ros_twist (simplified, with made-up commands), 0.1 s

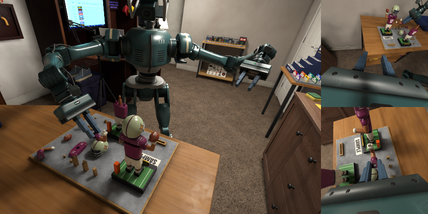R 647 -235 941, 36 53 -77, 83 -56 0, 17. L 534 347 1062, 51 -67 -54, -79 -61 -1, 40. Base. Camera 1091 -107 1306, -84 17 -51, 15 99 7

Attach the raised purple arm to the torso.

right_twist: {linear: {x: -0.148, y: 0.112, z: 0.111}, angular: {x: 0.00, y: 0.00, z: 0.00}}
right_gripper: {position: 0.000}
left_twist: {linear: {x: 0.000, y: 0.000, z: 0.000}, angular: {x: 0.00, y: 0.00, z: 0.00}}
left_gripper: {position: 0.040}
cmd_vel: {linear: {x: 0.000, y: 0.000}, angular: {z: 0.00}}
